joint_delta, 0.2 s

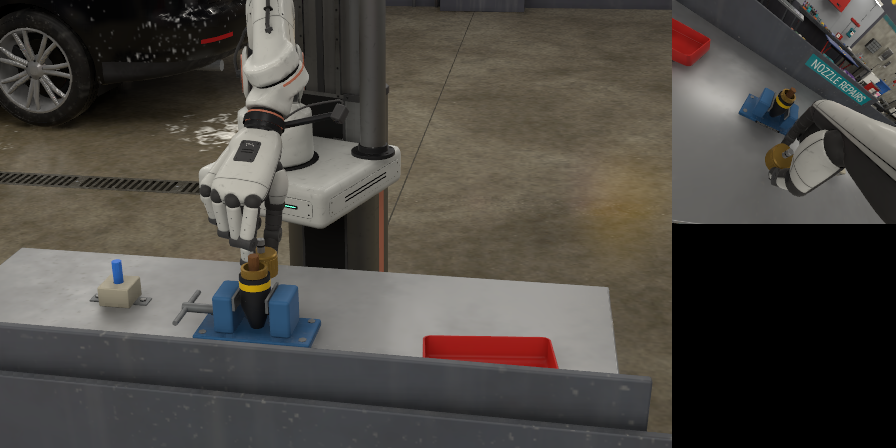R joints -36 3 132 -61 21 71, 491 265 912, 0 1 -100, 99 15 0, 25, tips 21 34 177, 21 95 178, 9 64 89, -14 61 80, -31 59 72. Torso joints 495. Base. Camera 1589 1075 1521, -79 -48 -38, -52 86 -2

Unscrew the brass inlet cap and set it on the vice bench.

R481536505367524675485t502524494i504474492r500500500l501500500 B500500500
